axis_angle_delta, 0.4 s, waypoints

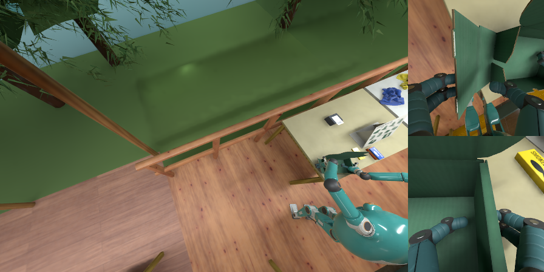R 575 -136 11, 64 -9 -76, -1 -99 11, 26, tips 0 -22 130, 12 21 131, -12 21 131. L 518 183 98, 2 -28 -96, 2 -96 28, 42, tips 0 30 129, 12 -30 130, -12 -30 131. Base. Camera 213 1305 1616, 38 8 -92, 5 -100 -7

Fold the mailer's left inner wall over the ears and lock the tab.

right position: 0.1 0.0 -0.5; rotation: -0.09 -0.99 -0.13 1.0; gripper: 2.6; thumb: 0.0 0.0 0.0; index: 0.0 0.0 0.0; middle: 0.0 -0.1 0.0
left position: 0.2 -8.9 4.4; rotation: 0.98 0.21 0.00 2.9; gripper: 4.1; thumb: 0.0 0.0 0.0; index: 0.0 0.2 0.0; middle: 0.0 0.1 0.0
base: 0.0 0.0 0.0
